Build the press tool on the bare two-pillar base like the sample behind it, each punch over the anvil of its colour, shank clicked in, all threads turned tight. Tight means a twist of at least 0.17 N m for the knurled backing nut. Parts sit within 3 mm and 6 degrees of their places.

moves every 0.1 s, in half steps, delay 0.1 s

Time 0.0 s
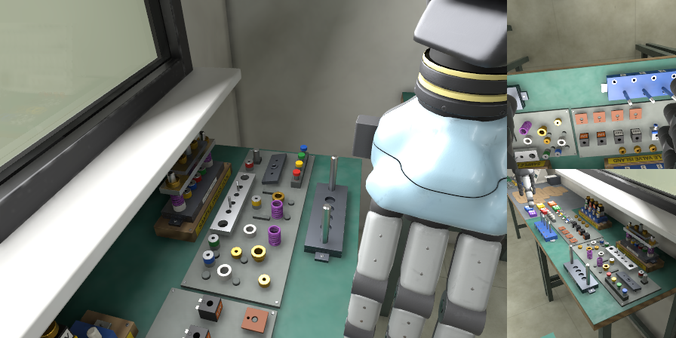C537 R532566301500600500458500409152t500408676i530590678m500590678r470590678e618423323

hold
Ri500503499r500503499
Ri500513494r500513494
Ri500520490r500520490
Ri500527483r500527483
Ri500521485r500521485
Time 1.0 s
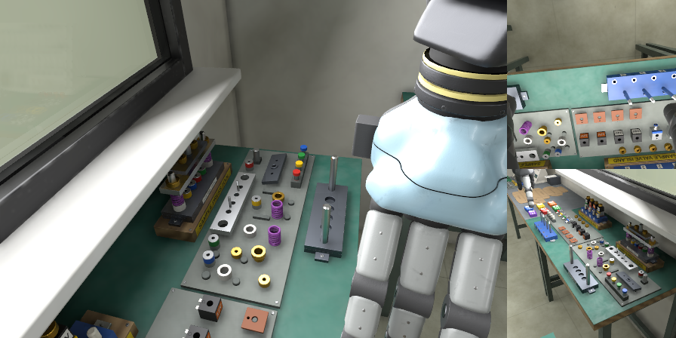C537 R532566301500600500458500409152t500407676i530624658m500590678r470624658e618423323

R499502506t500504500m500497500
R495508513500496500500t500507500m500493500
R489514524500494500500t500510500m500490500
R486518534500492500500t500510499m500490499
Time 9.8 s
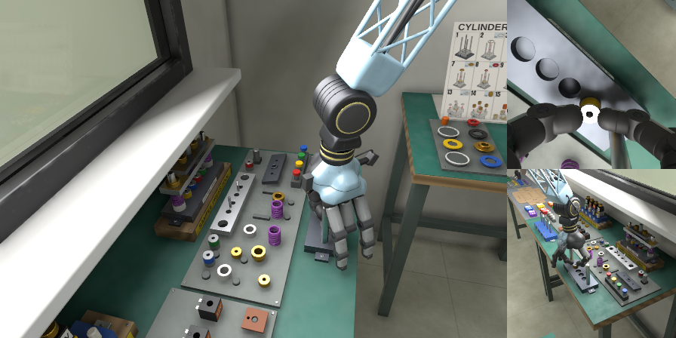C537 R530628376498600504540504408013t500479659i530595676m500516660r470595676e596464373

R503530499
R504532500
R504534500
R505536498
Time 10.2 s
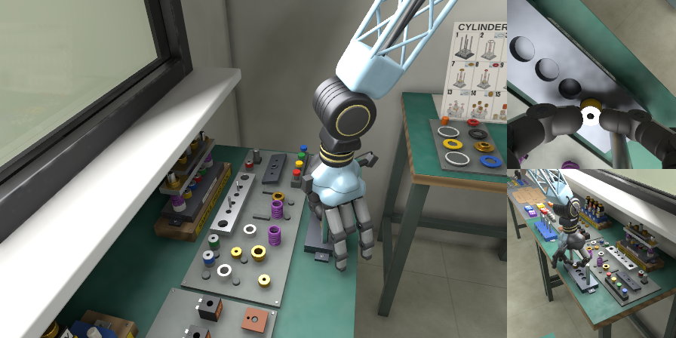C537 R530630376497600504540505408014t500480656i530595676m500517660r470595676e596464373

R499500502500500500500
hold
hold
R500506500
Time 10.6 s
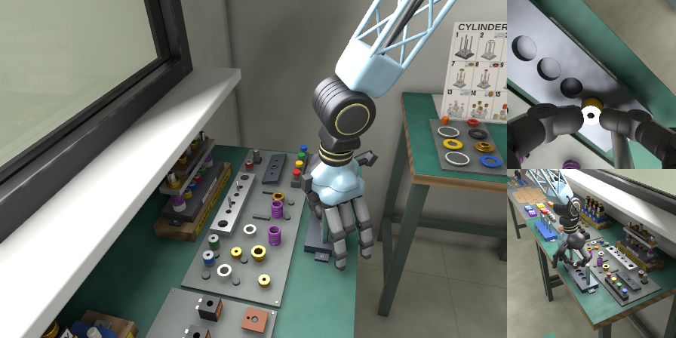C537 R530629377497600504540505409014t500481657i530595676m500518661r470595676e596464373

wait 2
R500502500
R500500500
R500500500
R500500500
hold
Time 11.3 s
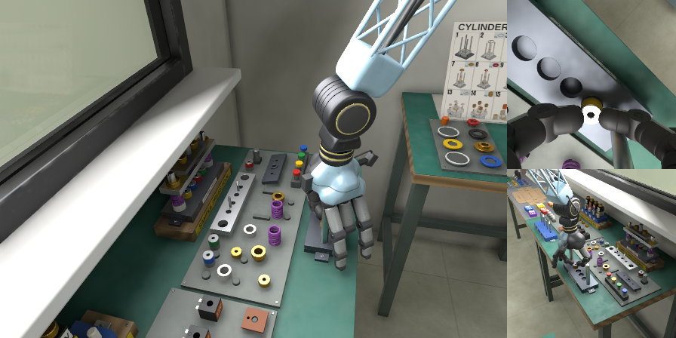C537 R530629376497600504540505409013t500480658i530595676m500517661r470595676e596464373

hold
R502502501498484499500
R503504499499468497500
R504506502499458497500
R503506499500458500500
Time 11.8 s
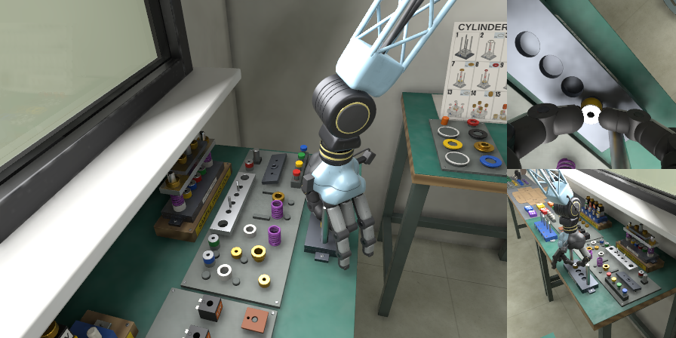C537 R530629377497600503549504413013t500480658i530595676m500517661r470595676e597464375

R503506499500458500500
R503506499500458500500
R500500500500500500500
hold
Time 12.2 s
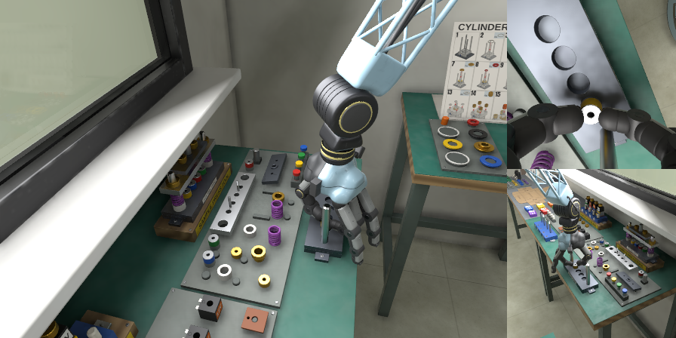C537 R530629377497600503572504431013t500480658i530595676m500517661r470595676e600466379

hold
hold
hold
Rt500513492m500478487
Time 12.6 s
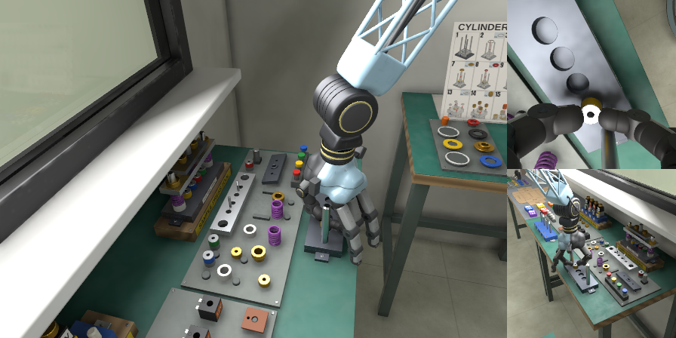C537 R530629377497600503567504426013t500480658i530595676m500517661r470595676e599465378

R500500500t500507496m500489494
R500498500t500499500m500499500
R500494500m500501500
R501488503m500501500
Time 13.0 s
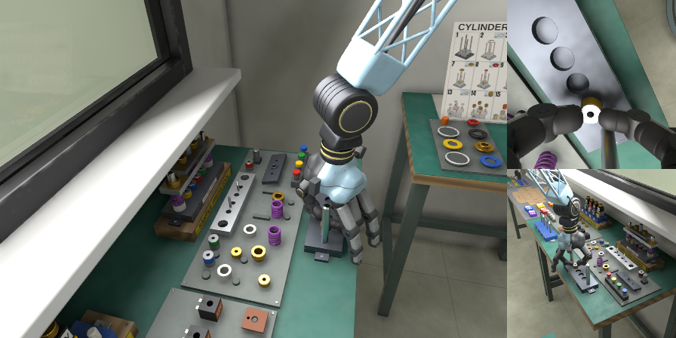C537 R530628377497600503567504426014t500480658i530595676m500517661r470595676e599465378

R499478518500498500500
R498472538t500497500i500511495m500503500r500511495
R491470559498498499500t500494500i500519490m500506499r500519490
R481472572t500495500i500520488r500520488
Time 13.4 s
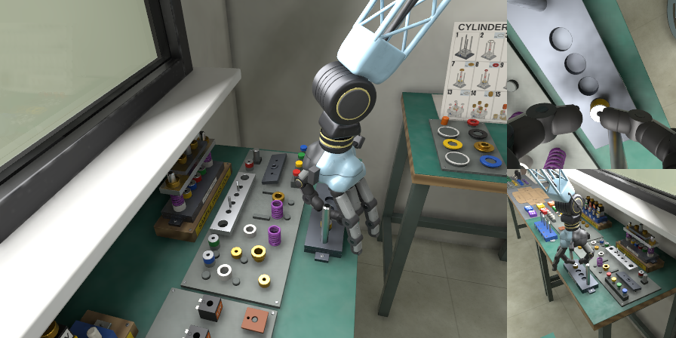C537 R530624381497600503567504426017t500478658i530601673m500519661r470601673e602464380

R467476582498502499500t500497500i500517488r500517488
R455482587500504500500i500511491r500511491
R440490593501510498500i500508494r500508494
R430496594501514498500
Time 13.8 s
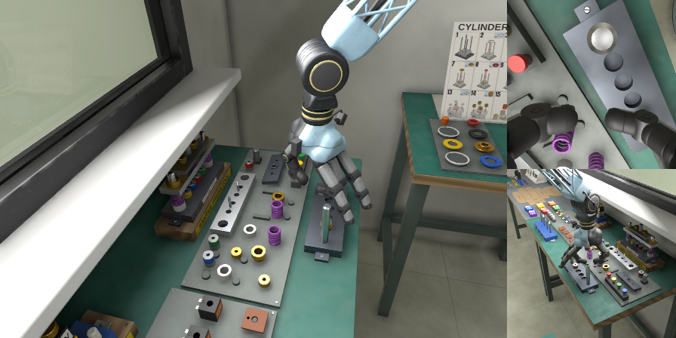C537 R523619398498600502566503425025t500475658i530621660m500523660r470621660e607468388

R420502593500516500500
R416508591500516500500
R414514587502516501500
R415518581502514501500
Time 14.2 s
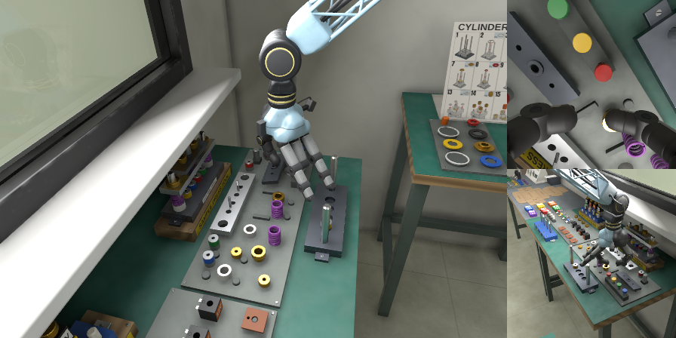C537 R507620417500600501558501418026t500474658i530624657m500523660r470624657e601482393

R421520573502510501500
R430520571r500500499
R443516562502498501500i500500499
R459510555502494501500r500502498
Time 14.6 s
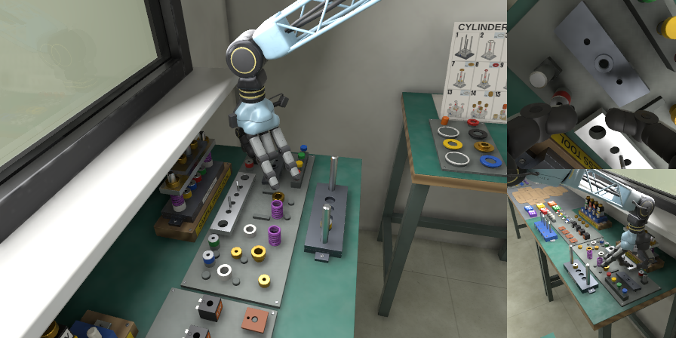C537 R493624432500600501553500415026t500474658i530624657m500523660r470623659e591503393

R477506533504494502500i500502498
R490506515
R497504501
hold
